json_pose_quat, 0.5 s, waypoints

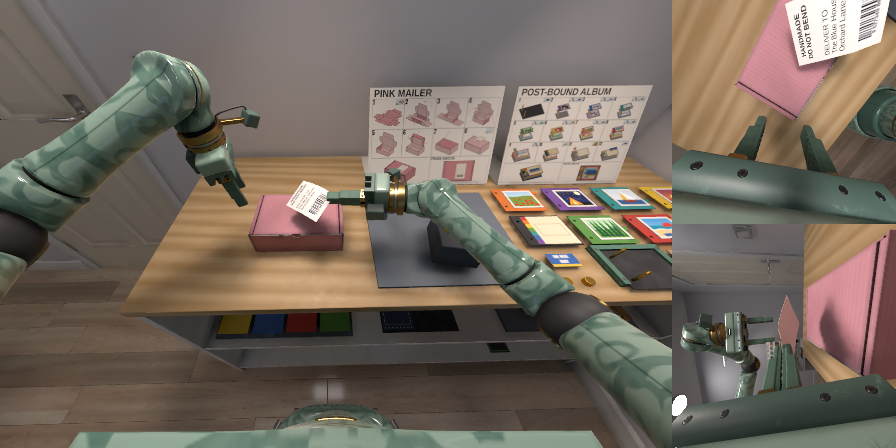R 524 6 1018, 16 98 -13, 21 -16 -97, 0. L 526 207 1034, 8 -11 -99, -94 -33 -4, 48. Base. Head 0 49. Camera 152 -1 1353, 66 0 -75, 0 -100 0
{"right": {"position": [0.524, 0.006, 1.018], "rotation": [0.648, -0.750, -0.026, -0.130], "gripper": 0.000}, "left": {"position": [0.526, 0.207, 1.034], "rotation": [0.022, 0.814, -0.577, 0.066], "gripper": 0.048}, "base": [0.000, 0.000, 0.000], "head": [-0.002, 0.849]}

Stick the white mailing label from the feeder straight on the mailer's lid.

{"right": {"position": [0.519, 0.031, 1.015], "rotation": [0.614, -0.730, 0.133, -0.269]}, "left": {"position": [0.565, 0.138, 1.010], "rotation": [0.003, 0.718, -0.696, 0.003]}}
